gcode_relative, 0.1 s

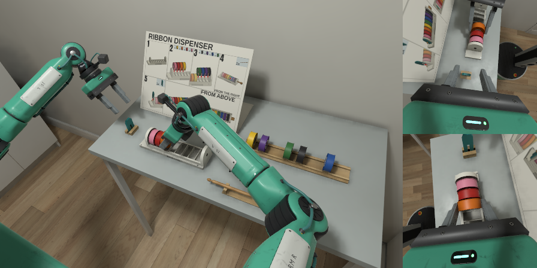R 597 155 53, 0 57 -82, 100 1 1, 54. L 613 342 133, 0 -60 -80, -100 0 0, 50. Base. Camera 150 -261 695, 58 37 -73, 45 -89 -9

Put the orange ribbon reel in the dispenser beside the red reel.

T1 G91 G1 X0.1 Y-0.7 Z-2.1 A0.0 B0.0 C0.0 S45.2
